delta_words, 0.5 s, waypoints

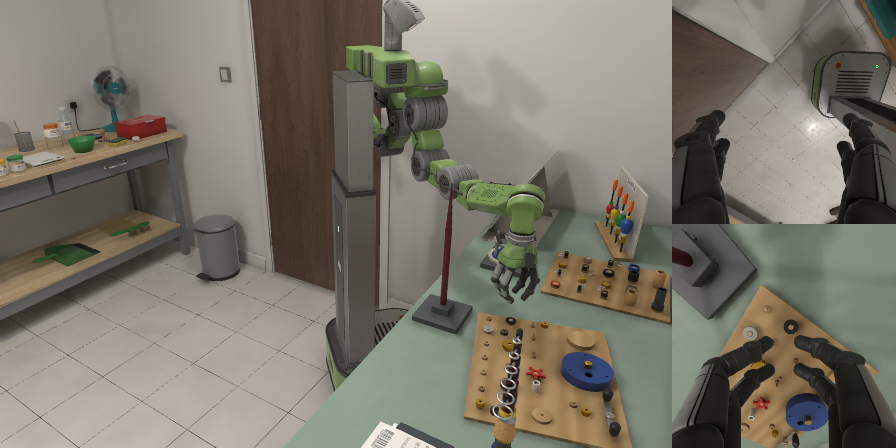R 441 706 1097, 0 100 0, 95 0 31, 23, tips 18 -19 147, 18 19 146, -18 19 146, -18 -19 146. L 104 698 2252, 0 100 0, 19 0 -98, 126, tips 18 74 147, 18 -74 147, -18 -74 147, -18 74 147. Base. Camera 820, -1 41 91, 100 3 0

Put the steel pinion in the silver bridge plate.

R right 3 down 3 near 3 tipaway 0 open 1i500500500m500500500r500500500 L right 3 up 2 near 3 tipaway 0 B500500500
